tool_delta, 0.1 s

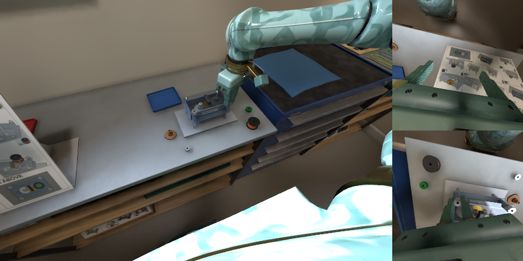R 113 353 369, 0 100 0, -71 0 -70, 16. L -422 173 88, 1 100 0, -94 1 -35, 110. Base. Head -21 55. Camera 1278, 0 82 57, 100 0 0

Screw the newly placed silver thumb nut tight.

R500500499500500560492 L500500500 B500500500
